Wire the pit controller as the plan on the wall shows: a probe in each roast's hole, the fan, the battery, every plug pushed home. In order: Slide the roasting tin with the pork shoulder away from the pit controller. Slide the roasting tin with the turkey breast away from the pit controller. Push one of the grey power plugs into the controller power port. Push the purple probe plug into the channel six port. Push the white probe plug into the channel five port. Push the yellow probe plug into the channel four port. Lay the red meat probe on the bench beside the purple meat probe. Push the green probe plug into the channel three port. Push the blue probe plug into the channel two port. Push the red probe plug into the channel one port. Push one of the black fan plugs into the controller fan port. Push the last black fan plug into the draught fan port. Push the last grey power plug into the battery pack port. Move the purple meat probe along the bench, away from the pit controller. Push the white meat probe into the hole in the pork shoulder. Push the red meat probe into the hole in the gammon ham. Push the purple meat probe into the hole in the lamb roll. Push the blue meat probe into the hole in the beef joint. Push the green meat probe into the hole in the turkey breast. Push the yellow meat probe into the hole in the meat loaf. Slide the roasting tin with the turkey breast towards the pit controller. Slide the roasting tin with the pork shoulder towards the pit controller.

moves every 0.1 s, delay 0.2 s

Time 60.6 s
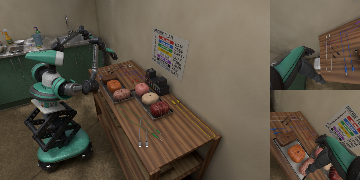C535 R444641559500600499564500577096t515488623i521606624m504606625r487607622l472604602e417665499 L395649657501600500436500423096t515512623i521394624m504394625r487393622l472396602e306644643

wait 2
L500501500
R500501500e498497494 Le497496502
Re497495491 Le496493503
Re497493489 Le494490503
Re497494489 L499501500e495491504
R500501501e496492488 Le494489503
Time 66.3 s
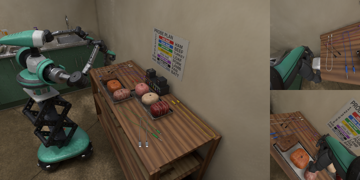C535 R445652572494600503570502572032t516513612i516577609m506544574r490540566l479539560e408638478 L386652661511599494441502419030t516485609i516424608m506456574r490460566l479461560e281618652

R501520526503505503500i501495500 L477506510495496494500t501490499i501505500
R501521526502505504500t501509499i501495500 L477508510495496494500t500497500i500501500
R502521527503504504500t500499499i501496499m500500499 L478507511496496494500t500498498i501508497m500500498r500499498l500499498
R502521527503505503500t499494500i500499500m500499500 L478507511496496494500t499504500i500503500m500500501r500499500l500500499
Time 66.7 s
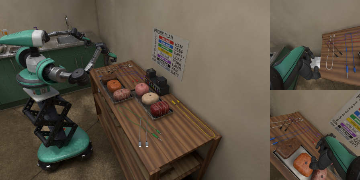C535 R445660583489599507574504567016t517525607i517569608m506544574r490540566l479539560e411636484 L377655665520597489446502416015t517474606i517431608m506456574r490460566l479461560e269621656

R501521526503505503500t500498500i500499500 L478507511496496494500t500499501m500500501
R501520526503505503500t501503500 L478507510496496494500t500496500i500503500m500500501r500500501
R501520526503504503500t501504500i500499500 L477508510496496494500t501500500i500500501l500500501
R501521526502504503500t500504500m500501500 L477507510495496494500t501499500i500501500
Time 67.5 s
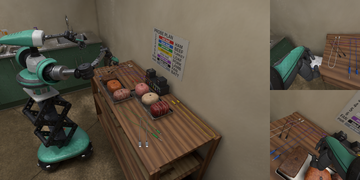C535 R446678605481597515582507557006t517531605i518561606m506544573r490540565l479539559e416633500 L359661674538591482456500410011t518472606i518435607m506457574r490460566l478461560e245631657

R501521526502504503500 L477508510496496494500e473514494
R502521526502505503500 L478507510496497494500e474510492
R501520526503505503500 L479507510496497494500e476509492
R501519525503505503500 L482505508496497495500
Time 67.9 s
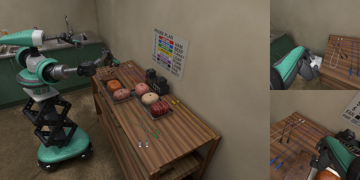C535 R446687616477595519585510553012t517528607i517566608m506544574r490540566l479539560e417634510 L351664678547586479461499408011t517472606i518435608m506457574r490460566l478461560e234635655

R501518522502504503500 L484506507497497496500
R501514518502503502500 L488504505498498497500
R501510513502502502500 L490503504498498498500
R500506507 L494501502
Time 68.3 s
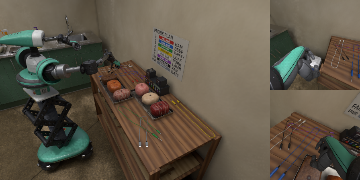C535 R447694626474594523587512548012t517528607i517566608m506544574r490540566l479539560e418636519 L344666681553582478465497406011t517472606i518435608m506457574r490460566l478461560e227638652

R500502503
hold
hold
L500500500500500499500
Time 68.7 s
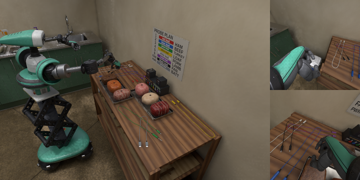C535 R447695628473593525587513547012t517528607i517566608m506544574r490540566l479539560e418637521 L343667681554581477466496406011t517472606i518435608m506457574r490460566l478461560e225639651

B499499501
B498495503
R500499499 B496490505
B494485508
B492481511
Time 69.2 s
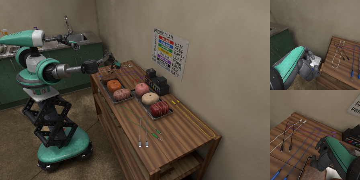C535 R447695628473593524587512548012t517528607i517566608m506544574r490540566l479539560e419637520 L342667681555580477466496406011t517472606i518435608m506457574r490460566l478461560e225639648

B490476514
B489471516
B487467518
B485463520
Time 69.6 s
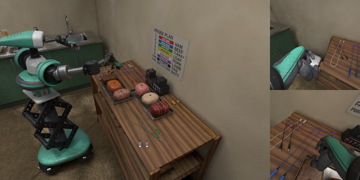C535 R448695624472593523585513551012t517528607i517566608m506544574r490540566l479539560e425637516 L342667674556580479469496405011t517472606i518435608m506457574r490460566l478461560e226639637

B484460523
B483456525
B482453526
B480450527
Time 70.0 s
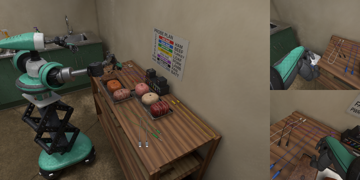C535 R451695619471593522582512556012t517528607i517566608m506544574r490540566l479539560e434637509 L343667662557580482475497403011t517472606i518435608m506457574r490460566l478461560e229639617

B480449529
B479447530
B479445531
B478444531
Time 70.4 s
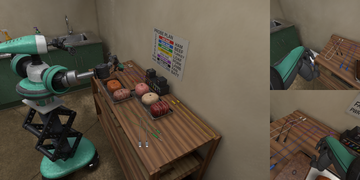C535 R455695612469593520577512562012t517528607i517566608m506544574r490540566l479539560e448637500 L344667646558580487483497402011t517472606i518435608m506457574r490460566l478461560e234639592

B478444532
B478443531
B478443531
B478445531
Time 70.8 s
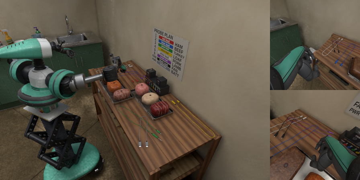C535 R461695604468593517572512569012t517528607i517566608m506544574r490540566l479539560e463637493 L347667629559580492492497400011t517472606i518435608m506457574r490460566l478461560e242639565

B479446531
B480448529
B481450528
B481453526
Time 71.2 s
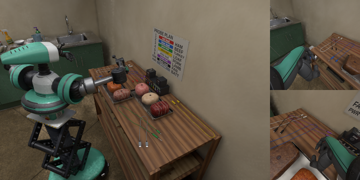C535 R467695597466593514565512575012t517528607i517566608m506544574r490540566l479539560e479637487 L351667611559580497500497400011t517472606i518435608m506457574r490460566l478461560e252639540

B482455525
B483458523
B485462522
B487466519
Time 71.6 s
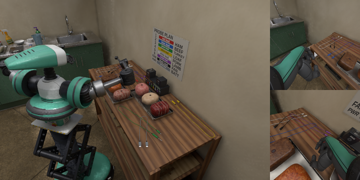C535 R472695592465593511560512579012t517528607i517566608m506544574r490540566l479539560e492637482 L356667598559581502508497400011t517472606i518435608m506457574r490460566l478461560e262639519

B488470517
B490474514
B491479512
B493484509
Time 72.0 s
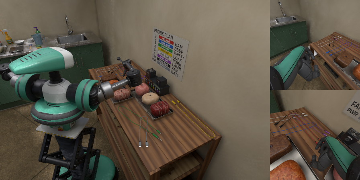C535 R477696589465593509555513582012t517528607i517566608m506544574r490540566l479539560e501637480 L360667588559581505513497401011t517472606i518435608m506457574r490460566l478461560e270639505

B495489506
B498494503
hold
hold
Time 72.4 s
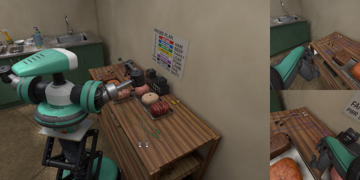C535 R479695587465593509554512584012t517528607i517566608m506544574r490540566l479539560e505637479 L362667583559581506515497401011t517472606i518435608m506457574r490460566l478461560e273639500

hold
hold
hold
hold
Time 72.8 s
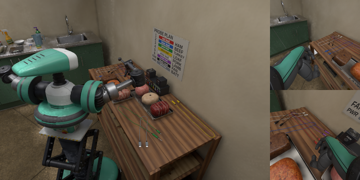C535 R478695587465593509553513584012t517528607i517566608m506544574r490540566l479539560e505637479 L362667584559580506515496401011t517472606i518435608m506457574r490460566l478461560e273639500

hold
R500508497500501500500
R501517493500502500500
R501524493500502500500
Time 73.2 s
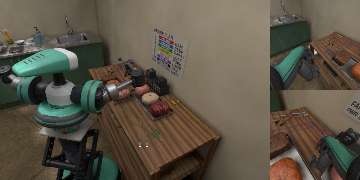C535 R479695587465593509554512584012t517528607i517566608m506544574r490540566l479539560e505637479 L362667584559580506515496401011t517472606i518435608m506457574r490460566l478461560e273639500

R501525496
R500523498
R500518499
R500510500
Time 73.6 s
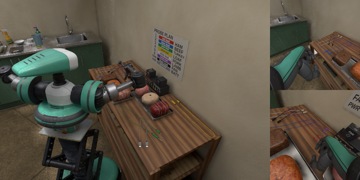C535 R479705585465593509555512582012t517528607i517566608m506544574r490540566l479539560e506641479 L362667584559581506515497401011t517472606i518435608m506457574r490460566l478461560e273639500

R500504500
hold
hold
hold
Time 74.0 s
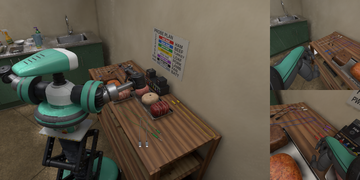C535 R479709585465593510555512582012t517528607i517566608m506544574r490540566l479539560e506642479 L362667584559580506515497401011t517472606i518435608m506457574r490460566l478461560e273639500

Rt513507502i500505503m500499504r500500501
Rt535523500i497535509m499509530r500498514l500499506
Rt546541489i503560501m497551551r497523546l496506528
Rt535553475i508562489m498596531r492574548l488539543
Rt508554467i508542481m499595499r493604513l476573525
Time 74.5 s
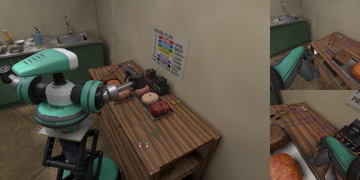C535 R479709585465593509555512582014t551548608i515600618m505554608r490540586l482539570e506642479 L362667584559580506515497401011t517472606i518435608m506457574r490460566l478461560e273639500

Rt490539474i507519487l484575497
Rt488520486i504504496r500527487l494538489
Rt493504499i499489510m501500500r500502498l501509493
Rt497486510i492460525m500458519r501479512l501496503
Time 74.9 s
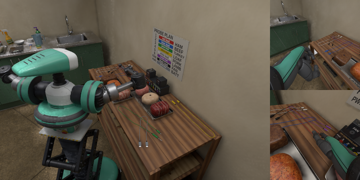C535 R479709585465593510555512582027t559603574i526642600m504648607r483640603l459616592e506642479 L362667584559580506515496401011t517472606i518435608m506457574r490460566l478461560e273639500

Rt490471515i491429526m500411504r504431510l507462511
Rt479458509i495421513m502406467r507407476l516429492
Rt469457497i499448501m503441449r506429451l516434468
Rt477469494i500479497r503471457l519467460
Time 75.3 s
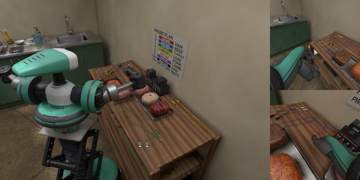C535 R479709585465593509555512582000t546577588i516574629m504561611r487568614l459571603e506642479 L362667584559580506515497401011t517472606i518435608m506457574r490460566l478461560e273639500

Rt487485494i500495499r501496482l507494474
Rt494494497m500500497r500499494
R499501500r500501495l500500496
R497509500i501496499
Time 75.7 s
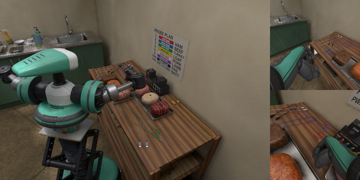C535 R479709585465593510555512582000t523547581i516552626m506543575r490539570l478538561e506642479 L362667584559580506515497401011t517472606i518435608m506457574r490460566l478461560e273639500

R495519500t498498500e497502504
R495525500
R496525500t499499500
R497522499
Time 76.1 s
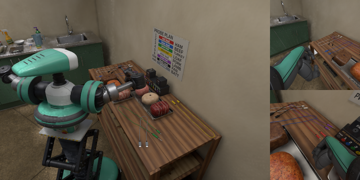C535 R477715585465593509555512582000t521545581i517548625m506544575r490540566l478539560e504643481 L362667584559581506515497401011t517472606i518435608m506457574r490460566l478461560e273639500

R498516498
R495508497
R492504495
R490501495
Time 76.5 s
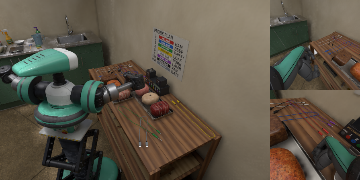C535 R476722584465593509555512582000t521544581i517548625m506544575r490541566l478539560e504646482 L362667584559581506515497401011t517472606i518435608m506457574r490460566l478461560e273639500

R490500495
R489500495
R490500494
R488500494i500497499
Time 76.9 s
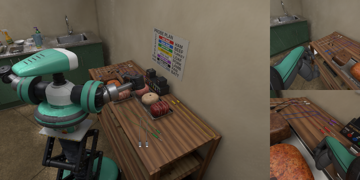C535 R472723582465593510556512582000t521544581i517550625m506544575r490541566l478539560e504646481 L362667584559580506515496401011t517472606i518435608m506457574r490460566l478461560e273639500

R485501493
R483502493i501494498
R481502492i501491498
R480503492i502487497
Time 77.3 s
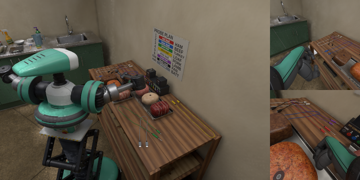C535 R470722581466593511556511582000t521544581i515560627m506544575r490541566l478539560e505645480 L363667584559581506515497401011t517472606i518435608m506457574r490460566l478461560e273639500

R482503493i502484496
R486504495i503482495
Ri503482495
R493502497i503483495
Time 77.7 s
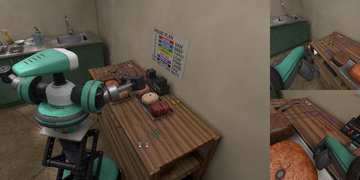C535 R466722579466593511556511582000t521544581i516558627m506544575r490541566l478539560e505646481 L362667584559581506515496401011t517472606i518435608m506457574r490460566l478461560e273639500

R493502497i503482494
R492502497i503482494e498497503
R488502495i503482494
R485501493i503482493
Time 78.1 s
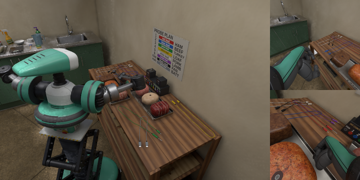C535 R466722579466593510556512582000t521544581i516552626m506544575r490541566l478539560e504645481 L362667584559581506515496401011t517472606i518435608m506457574r490460566l478461560e273639500

R483500492i503483493
R484500492i503483493
R487499495
hold
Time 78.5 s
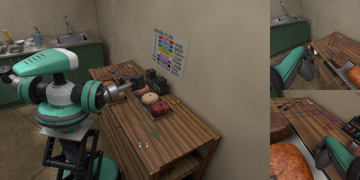C535 R462723577466593510556512582000t521544581i518546624m506544575r490541566l478539560e504645481 L362667584559581506515496401011t517472606i518435608m506457574r490460566l478461560e273639500

R494498498i503486494
Ri503487494
R496497499
R501495502
R507489504i502488494
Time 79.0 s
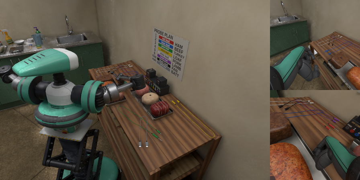C535 R461723576466593510556512582000t521544580i518545624m506544575r490541566l478539560e504645481 L362667584559581506515496401011t517472606i518435608m506457574r490460566l478461560e273639500

R509476504500500500500i502489495
R510464503i501494497
R516456498i500501501e508482485
R525454492i499503501
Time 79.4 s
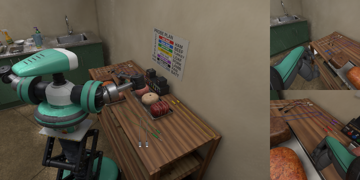C535 R464715578465593510556512582000t521543581i519540622m506544575r490540566l478539560e505642479 L362667584559580506515497401011t517472606i518435608m506457574r490460566l478461560e273639500

R533456487500500501500i499503501
R538461483499500502500i499506502
R543465482i499505502
R545468481
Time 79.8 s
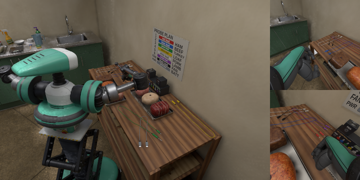C535 R477697573464593510556513582000t521544581i518544623m506544575r490540566l478539560e511638468 L362667584559580506515496401011t517472606i518435608m506457574r490460566l478461560e273639500

R547475480499500501500
R549480479
R551485478499500501500
R552488477499500501500
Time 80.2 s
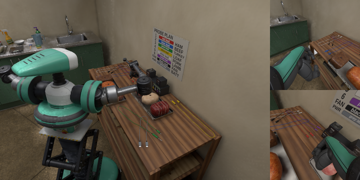C535 R495686565463593509556514582000t521544580i517548624m506544575r490540566l478539560e515638455 L362667584559580506515496401011t517472606i518435608m506457574r490460566l478461560e273639500

R553493477499500502500
R553496477
R554499477499500501500
R554500477
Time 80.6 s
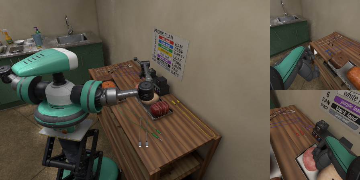C535 R517683556461592508555516582000t521544580i517548624m506544575r490540566l478539560e517641446 L362667584559580506515497401011t517472606i518435608m506457574r490460566l478461560e273639500

R554501477499500501500
R553501477
R553504477499500501500
R551509478
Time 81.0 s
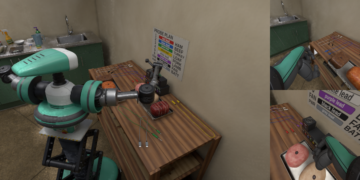C535 R538683546460591507555518582000t521544580i517548624m506544575r490540566l478539560e517642442 L362667584559580506515497401011t517472606i518435608m506457574r490460566l478461560e273639500

R541522483499500501500e500499507
R528535488e500501507
R515542494
R506544497
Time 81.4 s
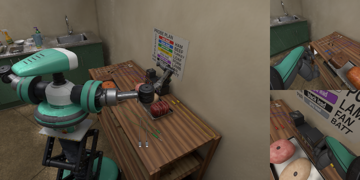C535 R555691539458590506554520582000t521544580i517548624m506544575r490541566l478539560e517642445 L362667584559580506515497401011t517472606i518435608m506457574r490460566l478461560e273638500

R501536500
R500527500
R499514500
hold
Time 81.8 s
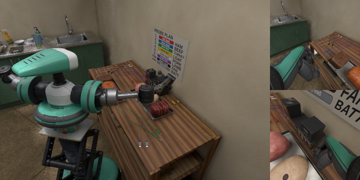C535 R557706539458591506554520582000t521544580i517548624m506544575r490541566l478539560e517645447 L362667584559581506515497401011t517472606i518435608m506457574r490460566l478461560e273639500

R500500499
hold
R500501500
R499509501
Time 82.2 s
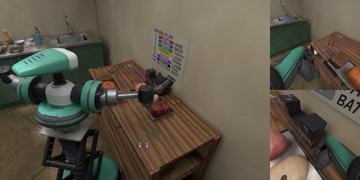C535 R557708538458591506554520582000t521544580i517548624m506544575r490541566l478539560e517646447 L362667584559580506515497401011t517472606i518435608m506457574r490460566l478461560e273639500

R499519501
R500525501
R500526501
R499521501
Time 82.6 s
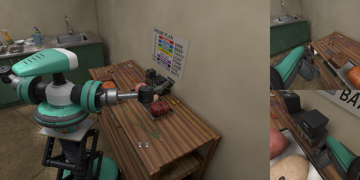C535 R556714539458591506554520582000t521544580i517548624m506544575r490541566l478539560e516647449 L362667584559580506515497401011t517472606i518435608m506457574r490460566l478461560e273639500

R499516500
R498511499
R495508497
R492504496
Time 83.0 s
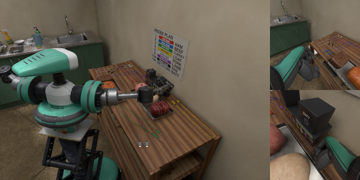C535 R556722539458591506554520582000t521544580i517548624m506544575r490541566l478539560e516649451 L362667584559581506515497401011t517472606i518435608m506457574r490460566l478461560e273639500

R490501494
R489500494
R488500494
R486501494
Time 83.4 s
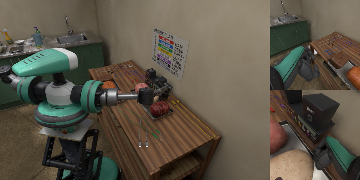C535 R553722537458591507555519582000t521544580i517551625m506544575r490541566l478539560e517649446 L362667584559581506515496401011t517472606i518435608m506457574r490460566l478461560e273639500

R484502493i501495499
R481503493i502490497
R481503492i502489497
R482503492i502488497
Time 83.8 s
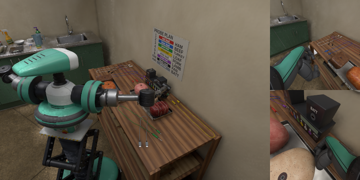C535 R549722535459591507555519581000t521545580i516556627m506544575r490541566l478539560e517648441 L362667584559581506515496401011t517472606i518435608m506457574r490460566l478461560e273639500

R483503492i501490497
R484502492i501490497
R484502491
R483503491i502488496
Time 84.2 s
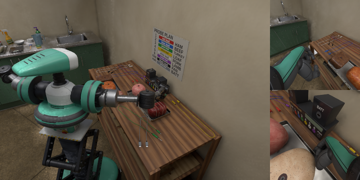C535 R544722533459591507555519581000t521545580i516555627m506544575r490541566l478539560e517648436 L362667584559581506515496401011t517472606i518435608m506457574r490460566l478461560e273639500

R483503491i502486496
R483503492i502485495
R485503492i503485495
R488503494i503484494
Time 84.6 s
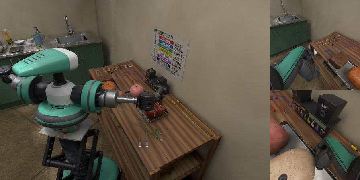C535 R540722531459591507555519581000t521544580i516555627m506544575r490541566l478539560e517648432 L362667584559581506515496401011t517472606i518435608m506457574r490460566l478461560e273639500

Ri503483494
hold
Ri503484494
Ri503481492
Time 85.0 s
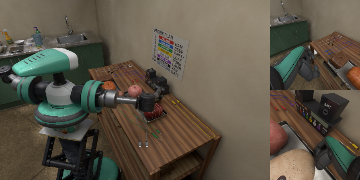C535 R538722530459591507555519581000t521544580i517552626m506544575r490541566l478539560e516648430 L362667584559581506515496401011t517472606i518435608m506457574r490460566l478461560e273639500

Ri502481492
Ri499482492
hold
hold
